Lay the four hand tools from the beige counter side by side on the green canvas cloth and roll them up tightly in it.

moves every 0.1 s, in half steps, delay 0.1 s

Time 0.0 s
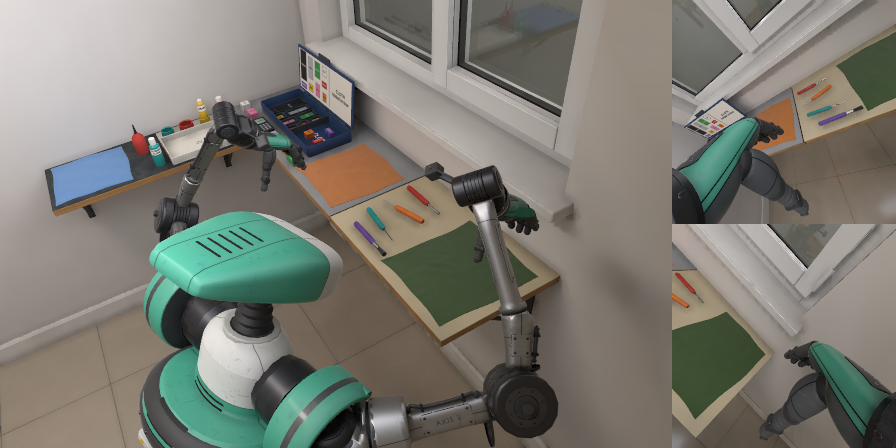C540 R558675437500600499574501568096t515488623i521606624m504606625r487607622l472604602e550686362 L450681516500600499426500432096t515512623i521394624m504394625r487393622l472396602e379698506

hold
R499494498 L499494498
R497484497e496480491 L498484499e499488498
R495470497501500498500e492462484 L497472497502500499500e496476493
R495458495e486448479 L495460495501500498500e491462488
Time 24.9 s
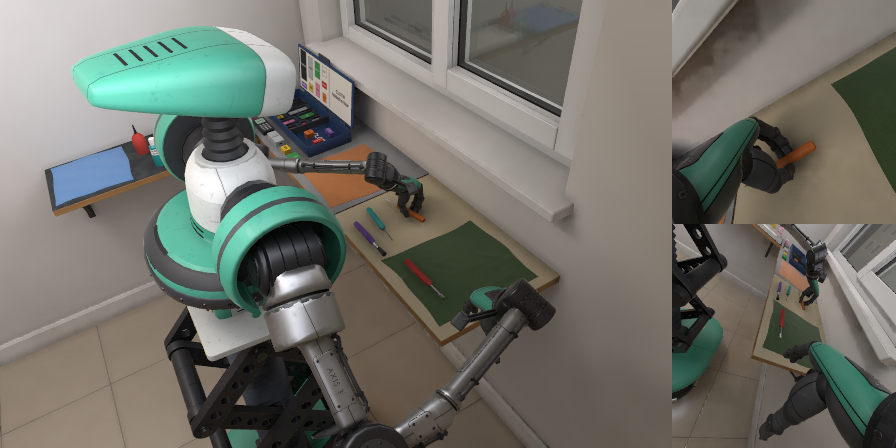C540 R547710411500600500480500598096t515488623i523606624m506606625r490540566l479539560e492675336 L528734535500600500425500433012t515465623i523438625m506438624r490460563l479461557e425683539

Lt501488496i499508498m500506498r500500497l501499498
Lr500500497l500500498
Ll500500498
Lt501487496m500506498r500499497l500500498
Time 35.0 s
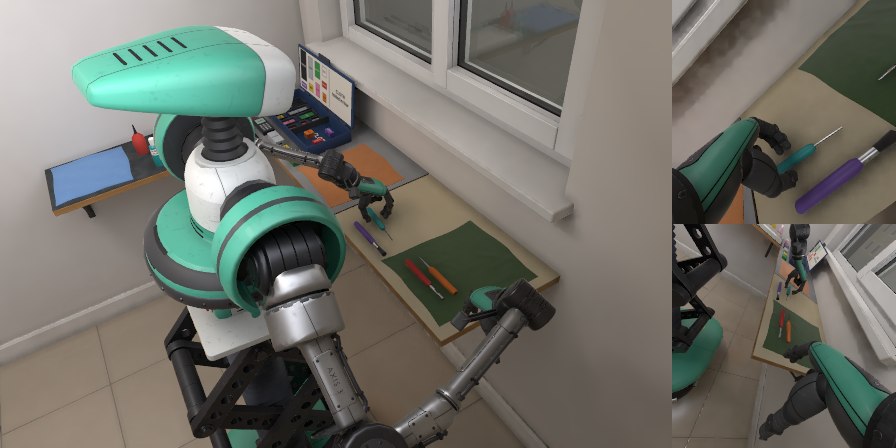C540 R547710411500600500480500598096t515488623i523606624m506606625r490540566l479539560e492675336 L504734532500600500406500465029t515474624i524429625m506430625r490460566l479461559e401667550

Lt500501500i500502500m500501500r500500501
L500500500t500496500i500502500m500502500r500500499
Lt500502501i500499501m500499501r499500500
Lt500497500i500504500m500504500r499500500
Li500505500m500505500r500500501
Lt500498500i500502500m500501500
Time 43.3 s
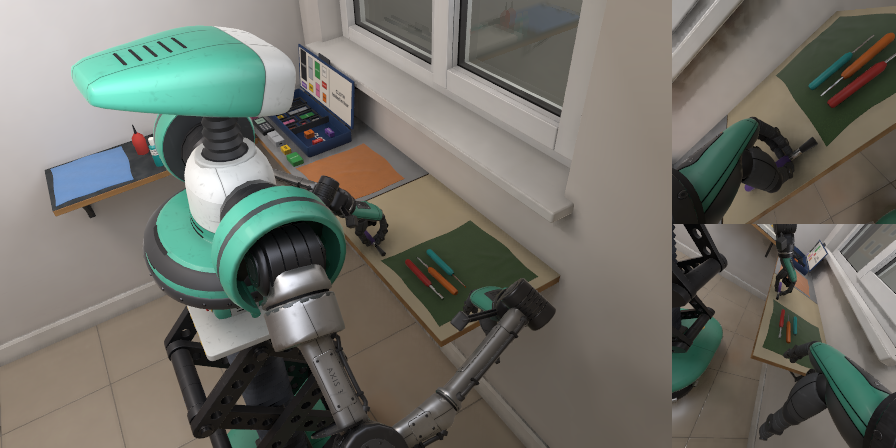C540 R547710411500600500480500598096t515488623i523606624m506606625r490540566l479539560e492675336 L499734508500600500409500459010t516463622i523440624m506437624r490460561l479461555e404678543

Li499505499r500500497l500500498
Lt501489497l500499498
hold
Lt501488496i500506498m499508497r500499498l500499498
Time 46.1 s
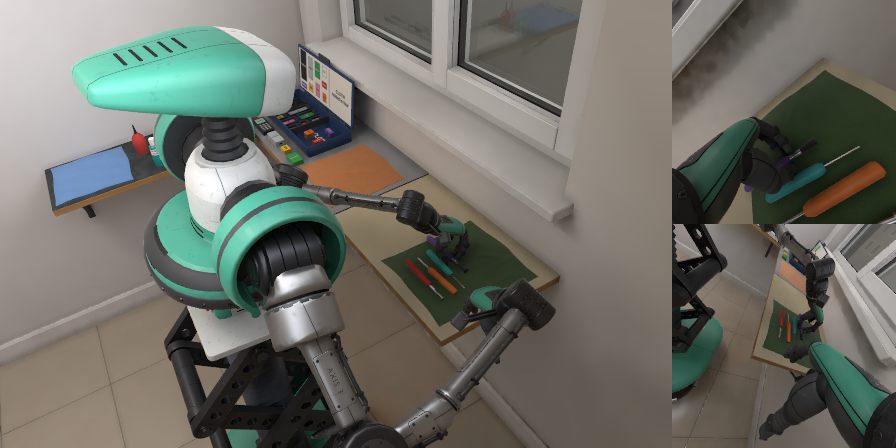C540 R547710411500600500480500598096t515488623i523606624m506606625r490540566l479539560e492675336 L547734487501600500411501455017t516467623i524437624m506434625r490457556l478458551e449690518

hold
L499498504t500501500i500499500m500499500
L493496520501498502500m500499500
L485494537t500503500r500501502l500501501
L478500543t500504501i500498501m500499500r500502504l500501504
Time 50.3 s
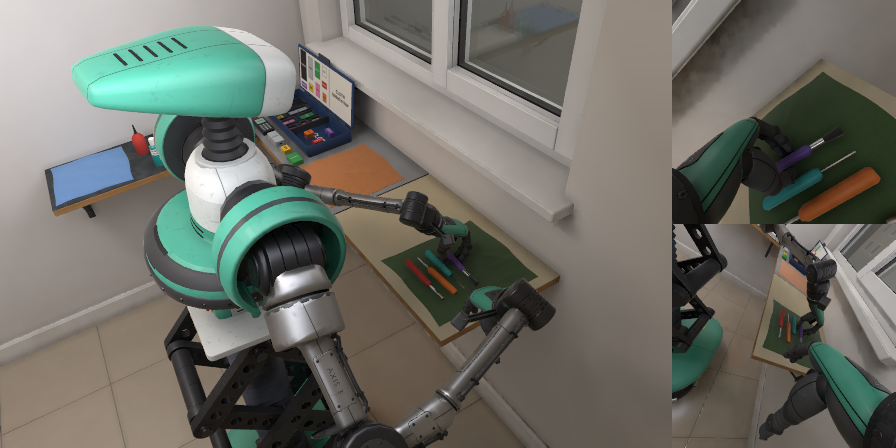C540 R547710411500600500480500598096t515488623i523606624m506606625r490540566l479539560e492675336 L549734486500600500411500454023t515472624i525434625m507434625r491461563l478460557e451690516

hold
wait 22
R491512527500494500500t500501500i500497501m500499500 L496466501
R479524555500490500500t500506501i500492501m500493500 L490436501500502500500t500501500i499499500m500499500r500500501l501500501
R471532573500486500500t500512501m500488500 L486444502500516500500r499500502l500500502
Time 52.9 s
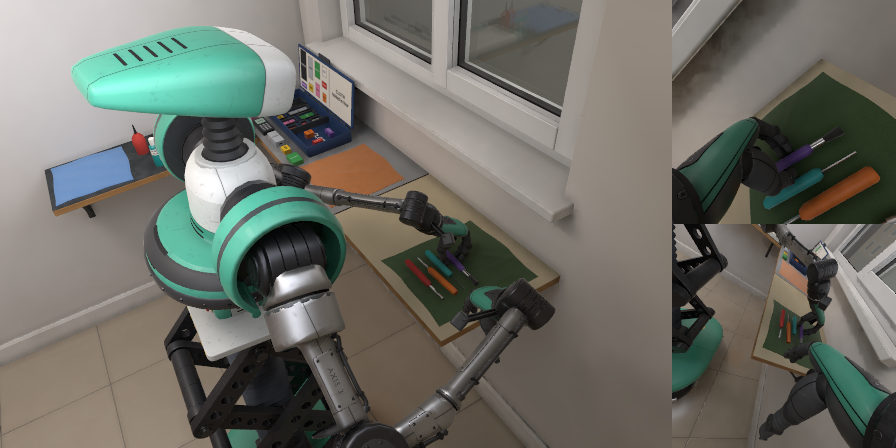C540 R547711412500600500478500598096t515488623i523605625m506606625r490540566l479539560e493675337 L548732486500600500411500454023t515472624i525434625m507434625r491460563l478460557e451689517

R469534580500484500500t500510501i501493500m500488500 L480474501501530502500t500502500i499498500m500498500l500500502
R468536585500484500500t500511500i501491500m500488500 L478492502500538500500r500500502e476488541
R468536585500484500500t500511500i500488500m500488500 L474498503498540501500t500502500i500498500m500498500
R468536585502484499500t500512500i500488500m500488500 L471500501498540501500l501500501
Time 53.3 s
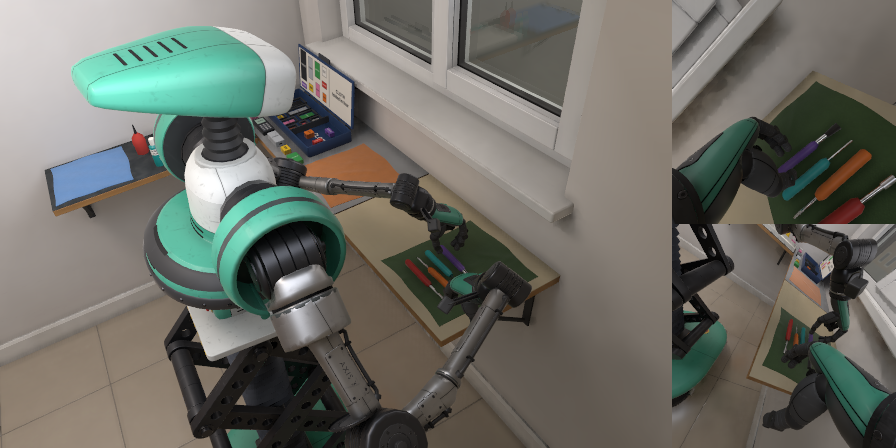C540 R540719431500600499466500594072t515503624i524591626m506589625r490540566l479539560e500682348 L544724486500600501403500475027t515474624i523432625m507432625r490460566l478460559e446687526

R467534581502484499500t500512500i500488500m500489500 L471502499500538500500
R472528569502486499500t500511500i500489500m500495500 L471504499500538500500t500501500i500499500
R479522553500488500500t500503500i500495500m500495500 L469504502500540500500t500502500i500499500m500499500
R489512530t500502500i500497500 L469502502500540500500
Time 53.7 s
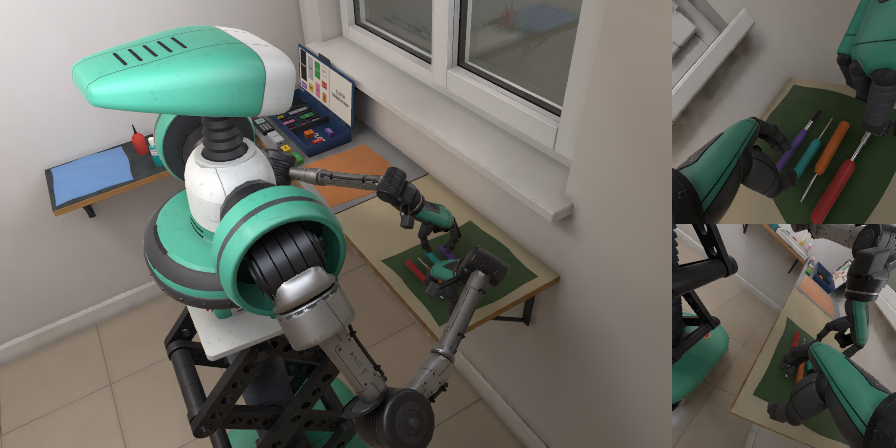C540 R534726447500600500456500590045t515517624i524576626m506578625r490540566l479539560e503688359 L537725486500600501400500503030t515475624i524431625m507431625r490460566l479460560e440684533

R496504509i500498500m500498500 L469502500498538501500i500499500m500498500
Rt500509499i499494499m500496499r500501498l500500498 L471502499498538501500
Rt500501500i500499500m500499500r500501500l500499500 L471504499501540502500t500501500i500498500
Rt500499500i500501500 L471502501501540502500i500499500
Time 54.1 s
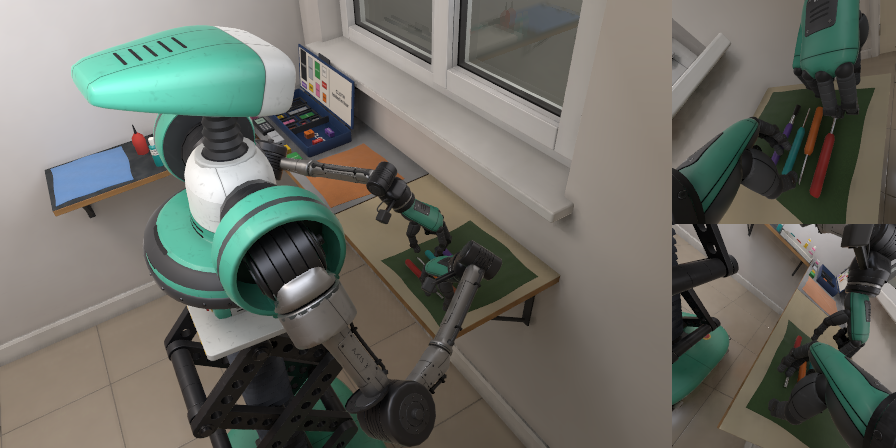C540 R533727449500600500455500589036t515522624i523572625m506573625r490540565l478539559e503688360 L531725486500600501405500531033t515477624i524430625m507429625r490460566l479460560e435681539

Rt500497500r500500501 L471502501498538501500t500502500i500499500m500499500
Rt500499500l501500500 L469504500498538501500i500499500
L469504500500540500500m500498500
L469502502500540500500i500499500
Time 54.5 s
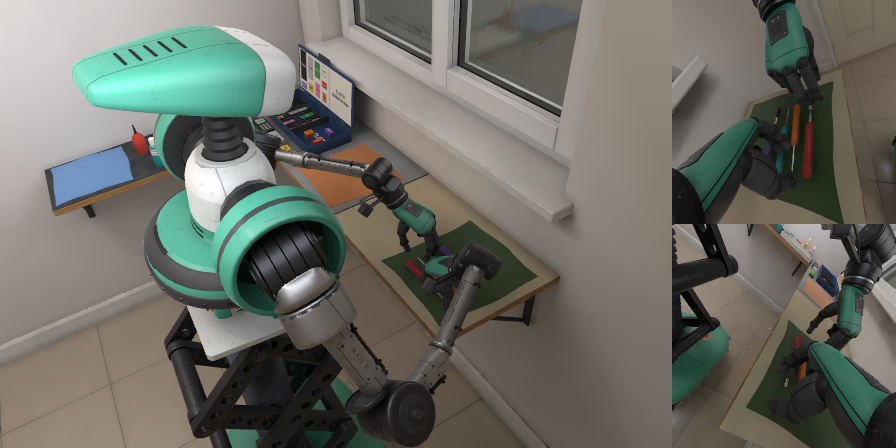C540 R533727449500600500455500589040t515519624i524574625m506574625r490540566l479538560e503688360 L525726486500600500416500554035t515478624i524428625m507428625r490460566l479460560e433678542

L469502502500538500500t500502500i500499500
L471504499499538502500i500499500
L471504499499540502500i500499500m499499500
L471502499500540500500i500499500
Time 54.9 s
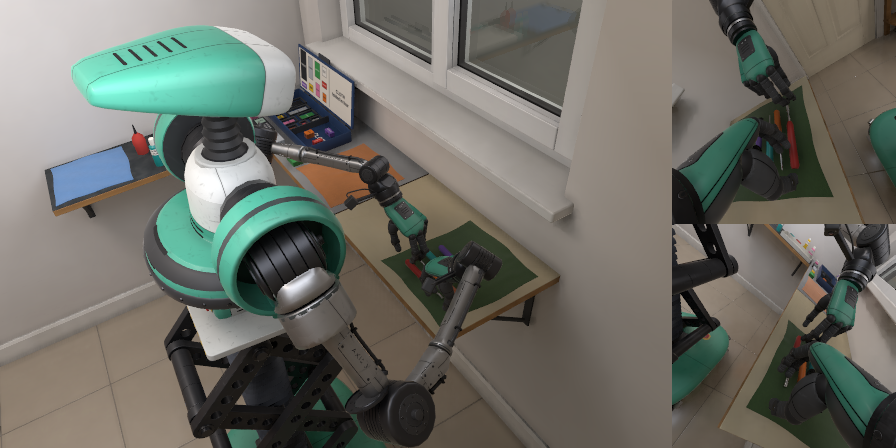C540 R533727449500600500455500589040t515519624i524574625m506574625r490540566l479539559e503688360 L519727487500600501434500575038t515480624i524427625m507427625r490460566l479460560e431674546

L471502501500536500500m500499500
L482502501500522500500
hold
hold
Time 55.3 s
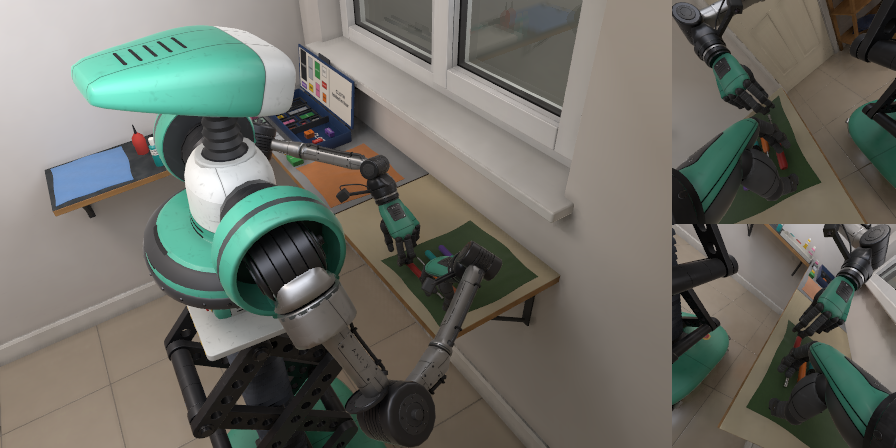C540 R533727449500600500455500589040t515519624i524574625m506574625r490540566l479539559e503688360 L514727487501600501454500589040t514480624i524426625m506426625r490460566l479460560e430673547

L500500500
R499500498 L500502500
R496512493502502499500 L498514499498502501500
R493526489504504501500 L494524500496506501500
R494530491 L494528500
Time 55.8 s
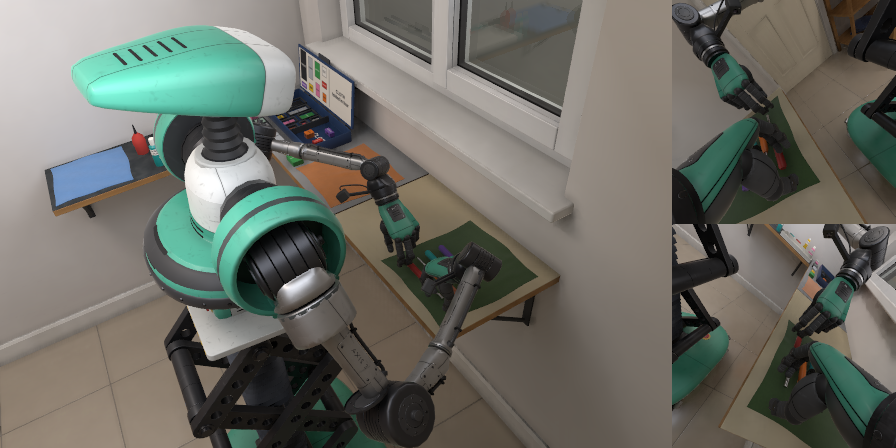C540 R532728448500600500455500589040t515519624i524574625m506574625r490540566l479539559e502688359 L513729487500600500455500589040t514480624i524426625m507426625r490460566l479460560e430673546

R497526495 L498524499
R498516499 L499516498
hold
hold
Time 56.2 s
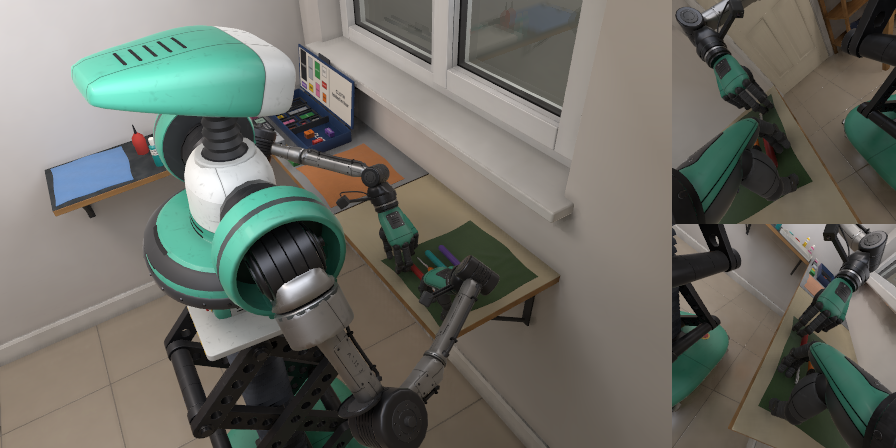C540 R531733447499600502456498590040t515519624i524574625m506574625r490540566l479539559e499689358 L513734486500600499457501590040t514480624i524426625m507426625r490460566l479460560e430675545

hold
R500500500
R500502500 L500500500
R500504500 L500502500
R500506500
R500506500 L500502500
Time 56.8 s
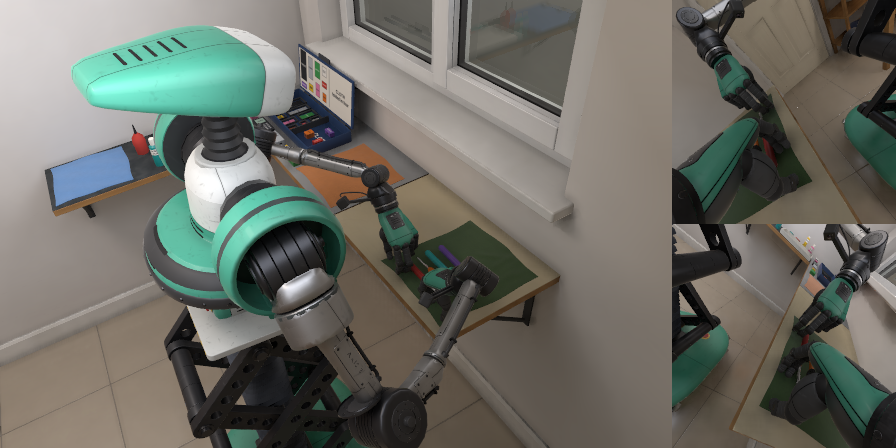C540 R531734447499600502456498590040t515519624i524574625m506574625r490540566l479539559e499689358 L513734486500600499457501590040t514480624i524426625m507426625r490460566l479460560e430675545

R500508500
L500502500
hold
hold
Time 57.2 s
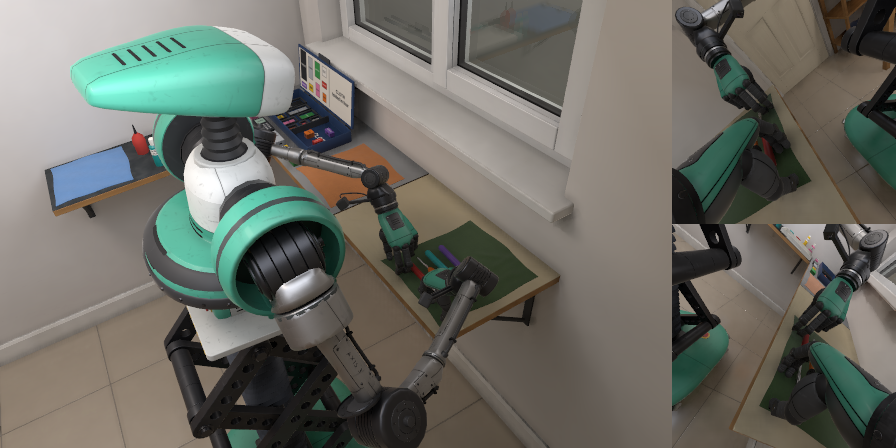C540 R531734447500600501456499590040t515519624i524574625m506574625r490540566l479539559e499689358 L512734486500600499457501590040t514480624i524426625m507426625r490460566l479460560e430675545

hold
Rt499501501
R500506500
Lt501501501
R499506498t499501500 L502502499
hold
R500504500
Lt501500500
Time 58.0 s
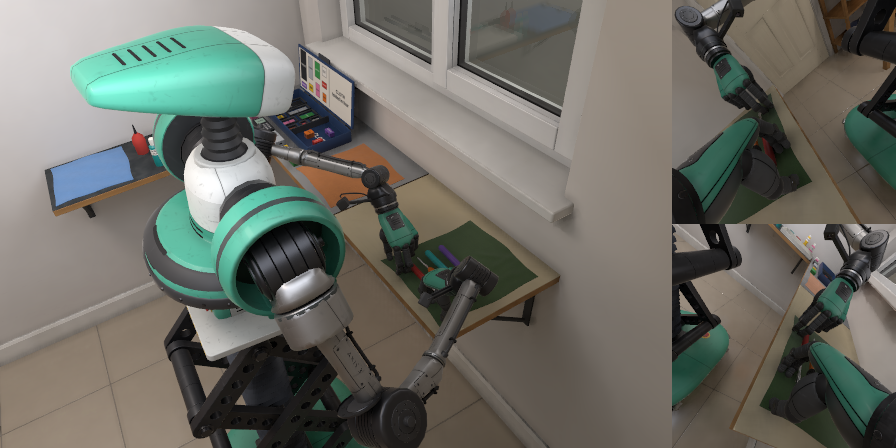C540 R531734447500600501456499590039t515519625i524574625m506574625r490540566l479539559e499689358 L513734486500600499457501590040t515481625i524426625m507426625r490460566l479460560e430675545

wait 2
R500506500 L499504502
Rt500504500i500498500m500497500 L500506500t500497500i500503500m500502500
R499506502t500504499i500499500m500499500 L501506498t500496499i500501500m500501500
R498506507t500509498i500496499m500497499r500500498l500501498 L502506493498500501500t501489498i500504499m500504499r500499498l500500498
R496506509t501515497i500494499m500494498r500500497l500500497 L504506491t501482496i499507498m500507498r500500497
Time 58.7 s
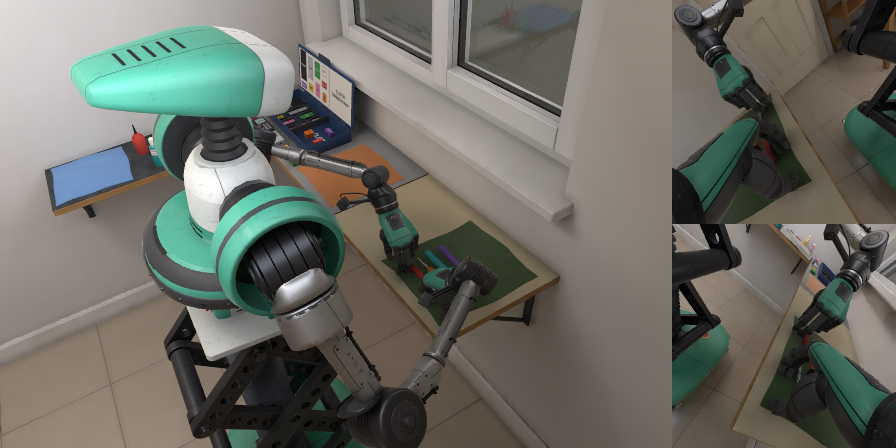C540 R531734448500600501456499590036t515521624i523572625m506572625r490540566l479539559e499689358 L513734486500600499457501590037t515479624i524428625m506427625r490460566l479460559e431675545

R494504510t501517497i499492499m500492498r500500497l501500497 L504504491t501484496i499507498m500507498l500500497
R494502510t501513497r500500497l501500497 L504504491t501489498i499506500m500506499r500500497
R496502509t501509498i499494499m500495499r500500497 L504502493t501494499i500505500m500504500r500500497l501500498
R496502509i500495499m500495499r500500497l500500498 L504502493t500496500i500504500m500504500r500500497l501499498
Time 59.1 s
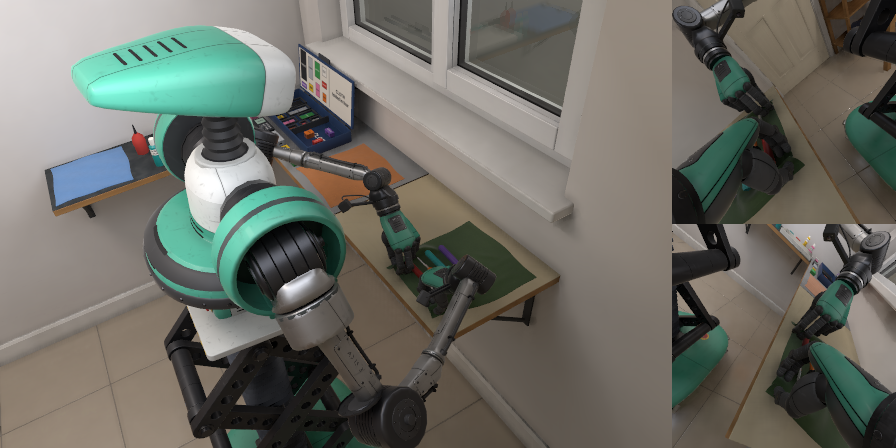C540 R530734449499600501456498590012t516538621i523565624m506565623r490540563l479539556e499690359 L514735484500600498457501590012t516462621i523435623m506434623r491460563l479460556e431676544

R496500509t500504499i500496499r500500497l500500498 L504502493t500496499i500504499m499504499r500500497l500500498
R496500507t500504500i500497500m500496500l500501498 L504502493t500496499i500504500m499504499l500500498
R496500507t500503499i500498500r500501497l500501498 L504500493t500496499m500504499r499499497l500500498
Rt500503499i500497500m500497500 L502500493i500502500m500503500l500499498
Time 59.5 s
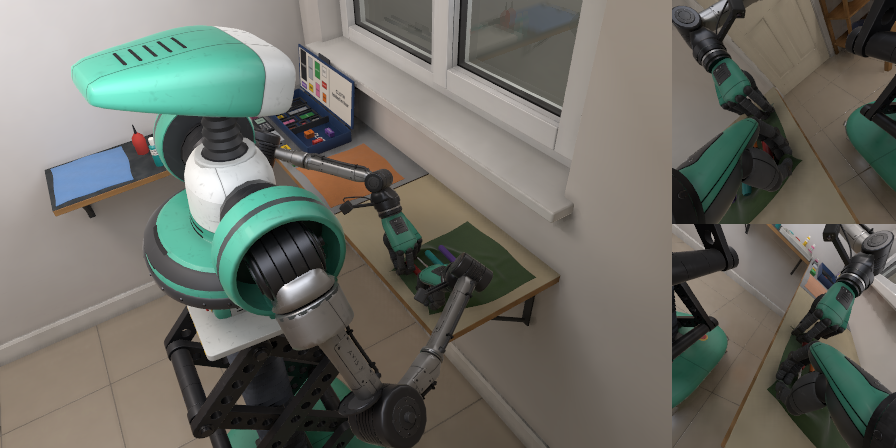C540 R529735451499600502456498590000t516544620i522559623m506559623r490540559l479540553e499690361 L515735482500600498457502590001t516457620i523442623m506440622r491460559l479460554e433677543

Rt500504499i500497500m500497500l500501499 Lt500496499i500502500m500503500
Rr499501499 Lr500499499l500499499
Rt500504499i500497499m500497499l500501499 Lt500495499i500503500m500502500l500499499
Rt500504499i500496499r499501499l500501499 Lt501494499m500503500r500498499
Rm500497499r500501499 Li499504499
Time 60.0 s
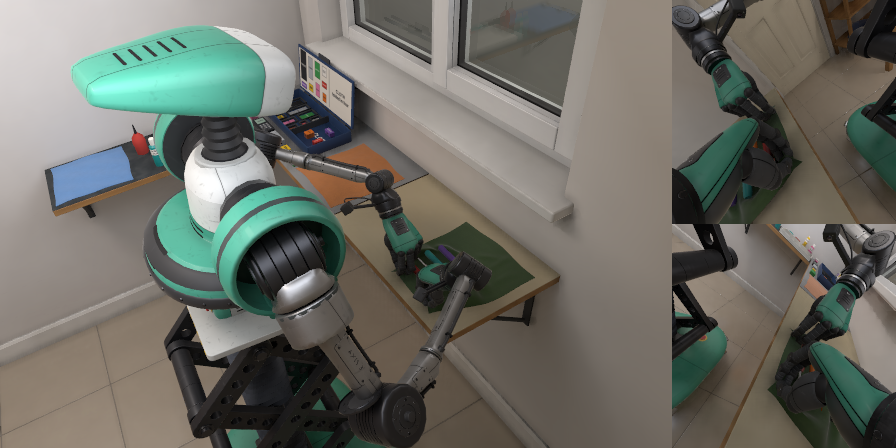C540 R529734452499600502456498590000t516546620i523557623m506555622r490542556l478542551e499690361 L515735482500600498457502590000t516456621i523443624m506443623r490458556l478458551e433677543

R498498499t500505499 L496500499t501493498m500504499
R485484489498498499500i499496499 L480488495502498499500i499505499
R474468480498496499500i499496499m500497499r500501500 L465472491504494499500t501493497m500504498
R484454486498498499500t501505498i499496499 L473456492t501492497i500506498
R501450498 L493448498m500504498
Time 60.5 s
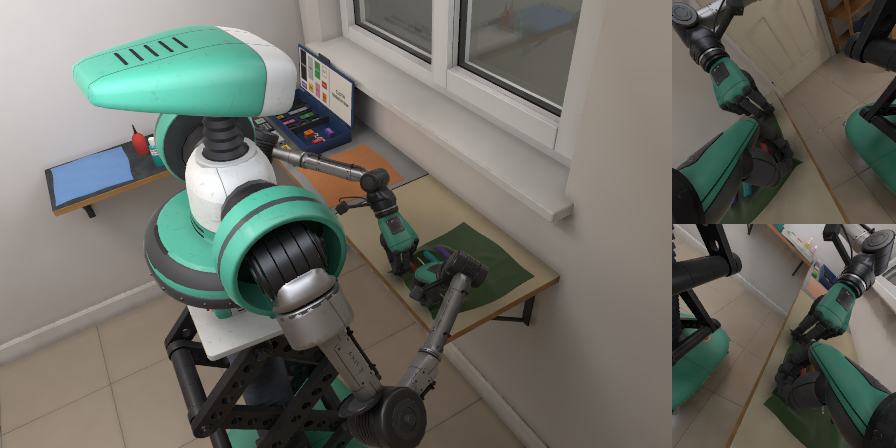C540 R526730449500600501455500589000t516547621i523555624m506554622r490543556l478542551e499688357 L510731481500600500454500589000t516456621i523443624m506444623r490457556l478458551e429675546

R500502500500500500500t499491504i501503502m500503503r500497510l501497509 L500502500
Rt499494504i501500502m500500503 Lm500505499
Rt499496503i501498501m500499502
Rt500502501i500495500m500496500
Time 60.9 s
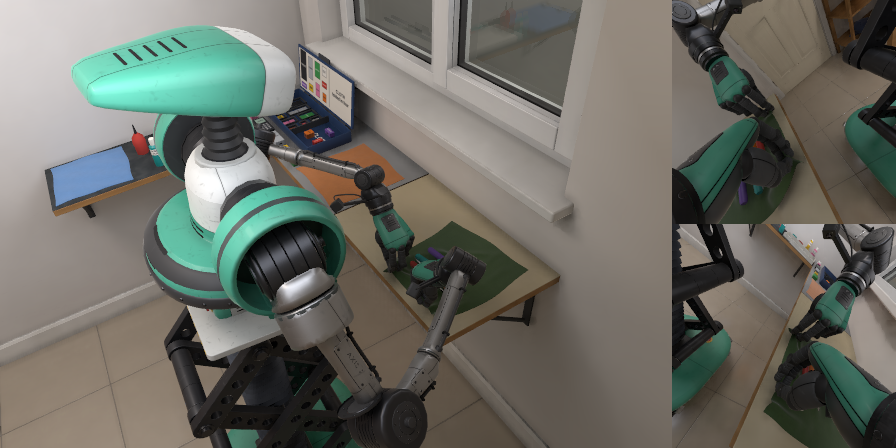C540 R525729449500600500455500589000t515541624i524557626m506556625r490540564l479539558e499688357 L510730480500600500454500589000t516456622i524444624m506444623r490457556l478458551e429675545

Rt500502500i500498500m500499500 Lt501491497i499506498
Rt501508497i499496498m500496498r500500499l500500499
Rt501514495i498493497m499494497r500500498l500500498
R504502501t501509496i499496498m500496498r500500498 Li498507498m499505497
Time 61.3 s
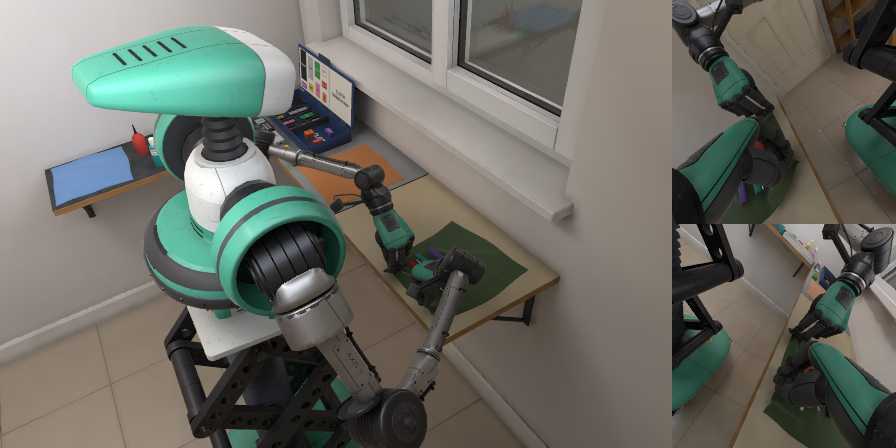C540 R526729449500600500455500589000t515544624i523552625m506552625r490540565l479539559e499688357 L510730480500600500454500589000t516456622i524444624m506444624r490457556l478458551e429675545

R510502499500498500500t501503499i500498500m500498500r500500499l501500500 Lt501491496
R512502499500496500500t500491500i500506500m500506500r500500502l500500502
R512502499501496502500t500490501i500506500m500507500 Lm500505498
R512506499501496502500i500506500
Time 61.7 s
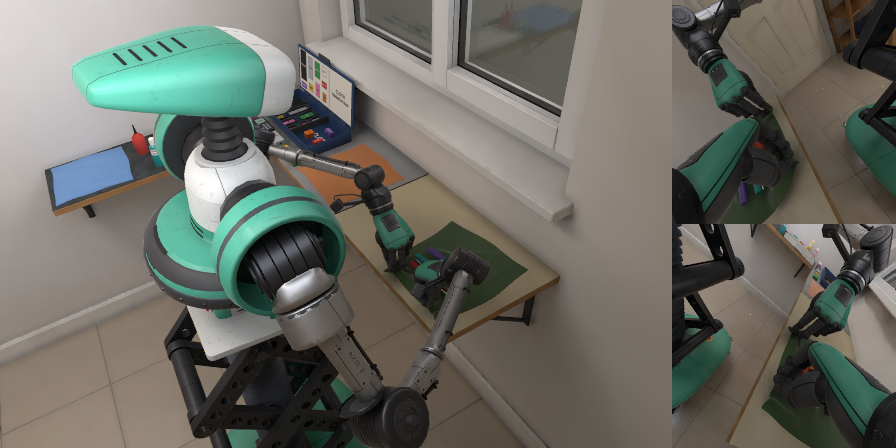C540 R528730449500600500453499588003t515538624i523556625m506557625r490540566l479539559e500688358 L510730480500600500454500589000t516456622i523444625m506445624r490457556l478458551e429675545

R510510499t500490501i500509501m500509501
R506516500500498500500t500487500i500513500m500512500 Lt501490496
R502522499t500489500m500511500
R500518500i500506500m500506500
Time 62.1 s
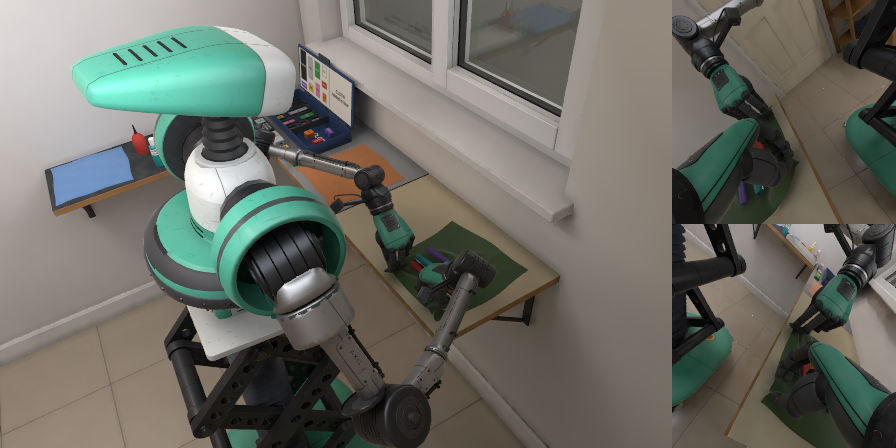C540 R529733449499600501452499588029t515525624i524569625m506569625r490540566l478539560e501689359 L510730480500600500454500589000t516456622i523444625m506445624r490457556l478458551e429675545

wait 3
R500502500
R498504501t500503500i500497500m500497500
R497504503t500505499m500498499
R495504505t501512498i500495499m500495499r500500498l501501498
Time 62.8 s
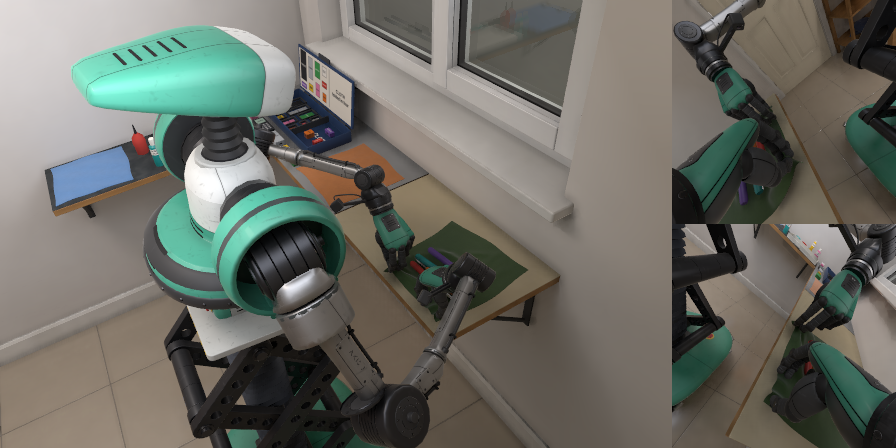C540 R529734449500600501452499588031t515523624i524570625m506570625r490540566l478539560e500689359 L510730480500600500454500589000t516456622i523444625m506445624r490457556l478458551e429675545

R496504507t502518496i499493498m500493498r500500497
R496504507t501515496i499493498m500493498r500500497l501500497
R498502507t501510497i499494499m500494498r500500497l501500497
R497502505t500505499i500496500r500500497
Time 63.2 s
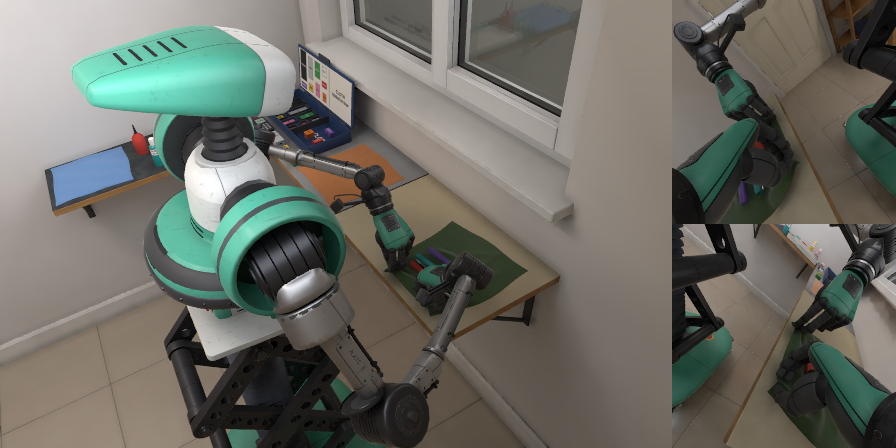C540 R528735450499600501452499588006t516541620i523562623m506562623r490540563l479539557e500689361 L510730481500600500454500589000t516456622i523444625m506445624r490457556l478458551e429675545

R495502505i500497500m500497500r500500497l500500498
R496502507t500503500i500497500m500497500r500500497l500500498
R496502507t500504499i500497500m500497500l500500498
R496502507m500497500r500501497l500501498
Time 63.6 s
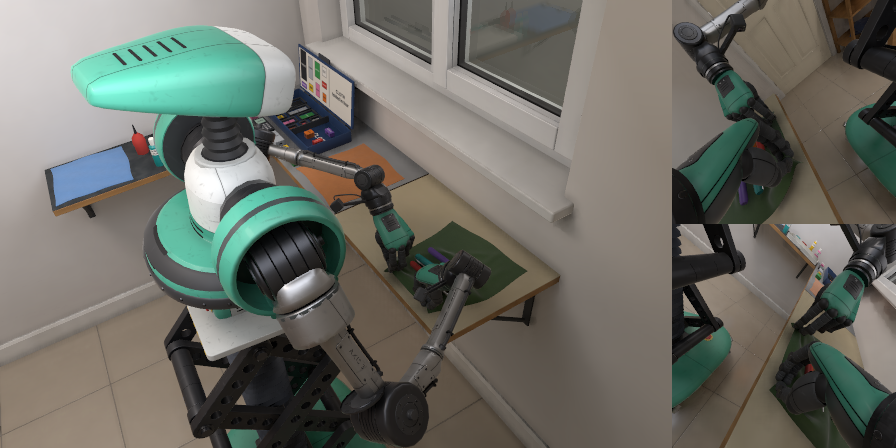C540 R528735452500600501452499588000t516544620i522557623m506559623r490540560l479540554e500690361 L510730480500600500454500589000t516456622i523444625m506445624r490457556l478458551e429675545

Rt500506498i500497499m500497499l500501498
Rm500496499
Ri500497499r499501499l500501499
hold
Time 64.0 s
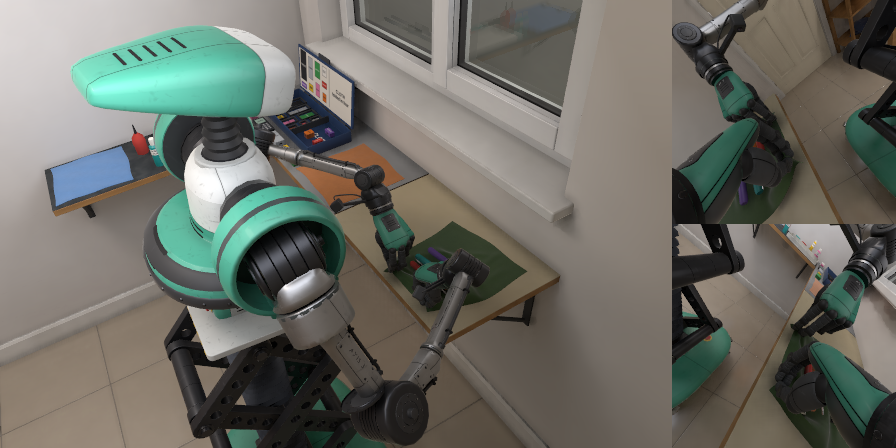C540 R527735452500600501452499588000t516544621i523557623m506557623r490541557l479541552e500690362 L510730480500600500454500589000t516456622i523444625m506445624r490457556l478458551e429675545

Rt500507498r500502499l500501499
Ri499496499
R498500501
R498496501i499495499m499497499
R498492501t500507497
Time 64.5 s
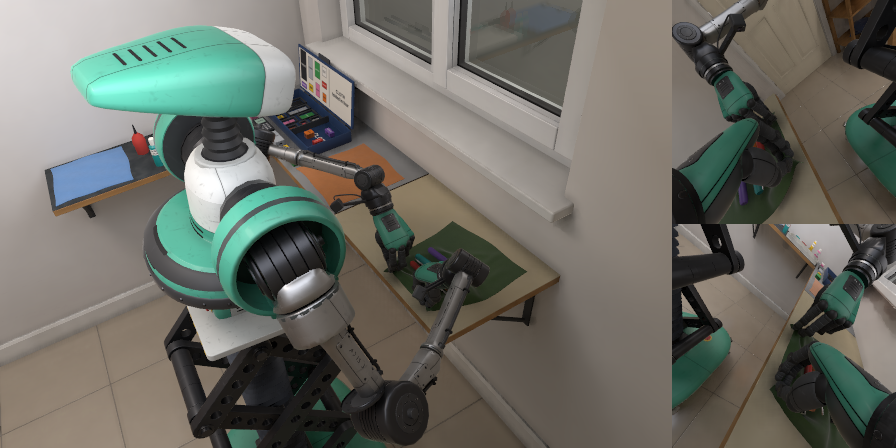C540 R527734453499600501452499588000t516544621i523557624m506556623r490543556l478542551e500690362 L510730480500600500454500589000t516456622i523444625m506445624r490457556l478458551e429675545

R498488499499506498500
R495484497498510499500t501508497m500497499
R491486496
R489488497500500500500 L501500498
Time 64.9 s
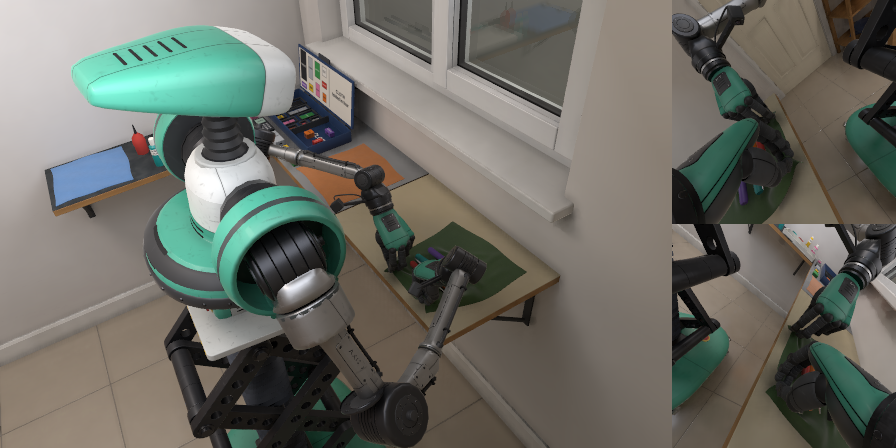C540 R526732452500600500456500590000t516545621i523557624m506555623r490543556l478542551e500690360 L510730480500600500454500589000t516456622i523444625m506445624r490457556l478458551e429675545

R488488495i499494498m500497499 L499500498
R490484492 L499496498
R497474495 L500480500
R504462501 L507464502
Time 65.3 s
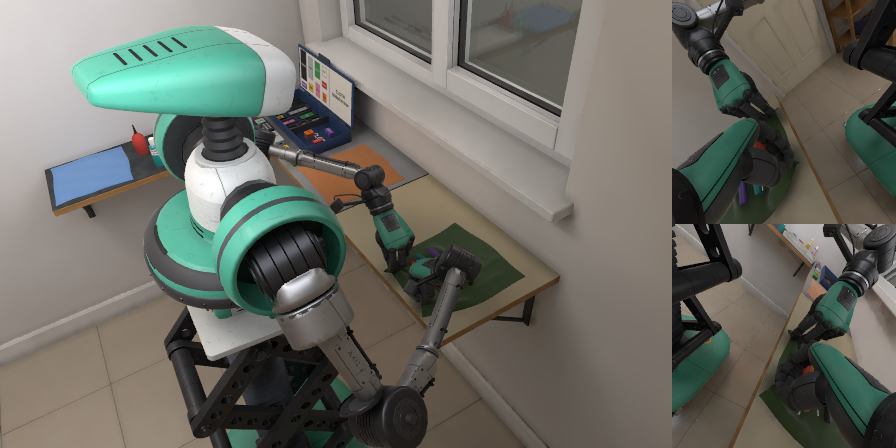C540 R524728451500600500455500589000t516545621i523557624m506554623r490543556l478542551e500689358 L510728480500600500454500589000t516456622i523444625m506445624r490457556l478458551e429675546

R519458510497500505500m500497499 L519458510499500504500
R531462517494500510500 L531462515497500511500
R538466521492498517500 L540466519492500517500
R543468522490500519500t501507497 L542468520490500519500
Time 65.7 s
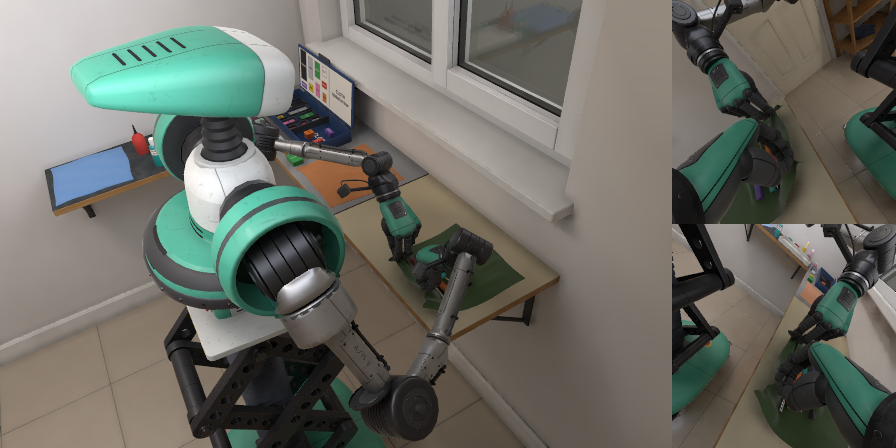C540 R529721453496600497455501589000t515546621i523557624m506552622r490543556l478542551e504688362 L514721482495600498454499589000t516456622i523444625m506445624r490457556l478458551e433673546

R545472523491500521500i499494498 L543472522489500519500
R547480523489500521500 L545480523489500521500
R548492525489500521500 L550492524489500521500
R548502527490500519500 L552502524489502519500
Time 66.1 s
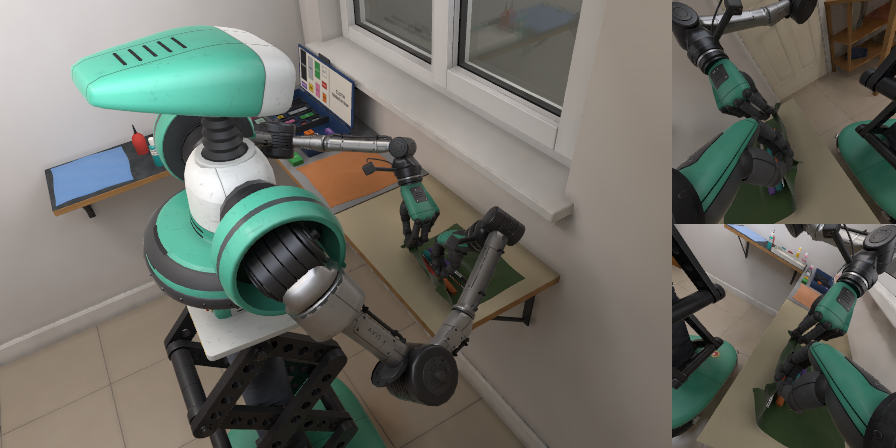C540 R539716458478597489455500589000t515546621i523557624m506552623r490543556l478542551e516685379 L525716488478597489454500589000t516456622i523444625m506445624r490457556l478458551e448672541

R548510525490500519500 L550512524490500519500
R547518523490500517500 L547520523492500517500
R543526522491500515500 L543528522492500517500
R538532521493500512500i499494498 L538532519493500514500
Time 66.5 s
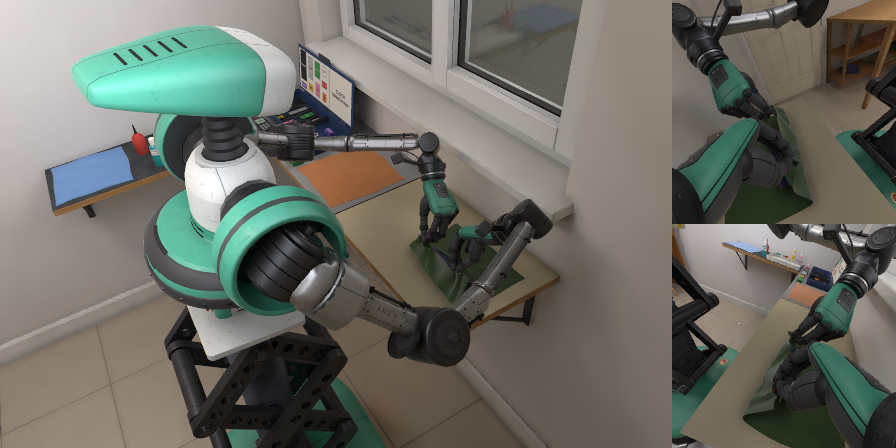C540 R549720463465592482454500589000t515546621i523556624m506552623r490543556l478542551e522679393 L534720492465592482455500589000t516456622i523444625m506445624r490457556l478458551e460670533

R533536516 L533536516
R528536511 L526536514501500502500
R514524507 L514524507
hold
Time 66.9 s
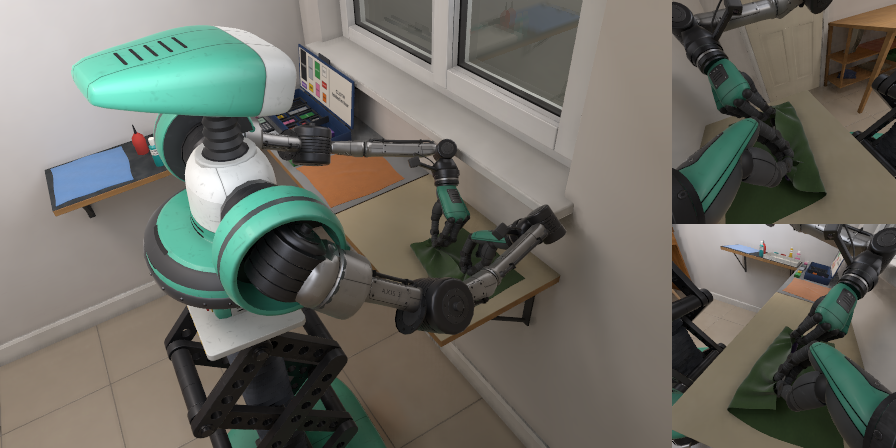C540 R554726466462590480454500589000t515546621i523556624m506552623r490543556l478542551e525675401 L539726495462590481455500589000t516456622i523444625m506445624r490457556l478458551e468668526

R500500500500500500500
hold
hold
hold
L500500500
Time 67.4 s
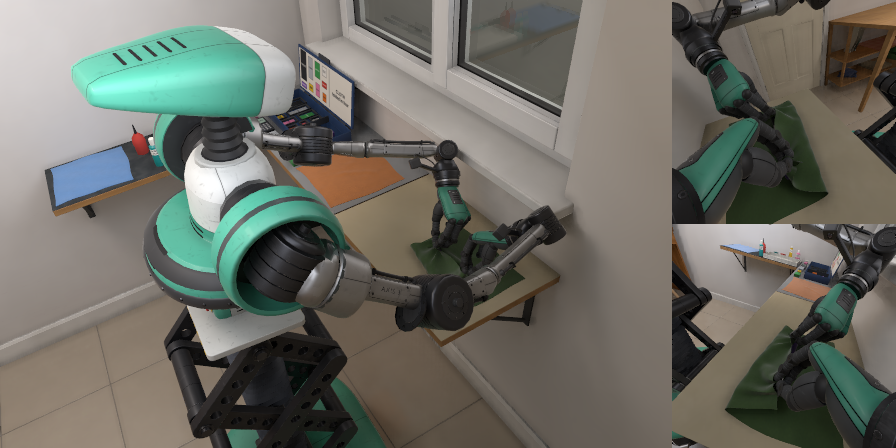C540 R554726466462590480454500589000t515546621i523556624m506552623r490543556l478542551e525675402 L540727495462591481455499589000t516456622i523444625m506445624r490457556l478458551e469668525

hold
R498496499501500498500 L498498501499500498500
R491482496504500493500 L491486496502500493500
R483468490505500488500 L482474492505498488500
R476458488507502486500 L476466488507498486500
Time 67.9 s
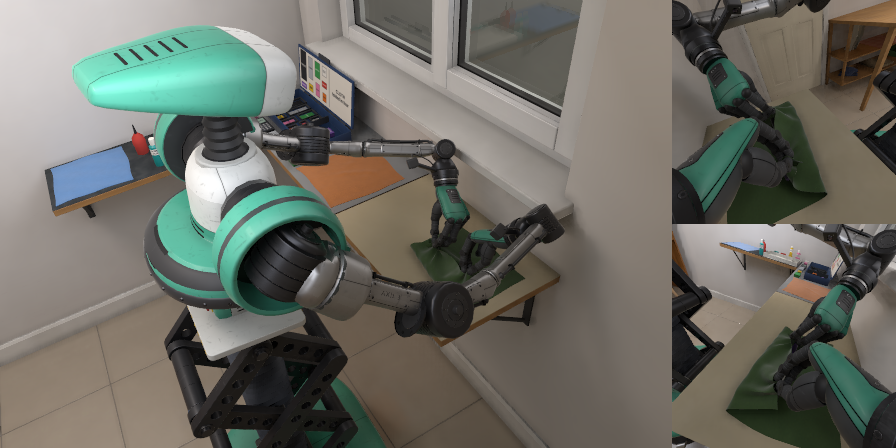C540 R553724466466592482454500589000t515546621i523556624m506552623r490543556l478542551e524676400 L539725495465592482455500589000t516456622i523444625m506445624r490457556l478458551e467669527

R474458488509502485500 L474466486507500486500e455502543
R474460488509500487500 L474468488507500486500
R474460488507500488500 L476468488507500486500
R477458490507500488500 L476468488507500486500
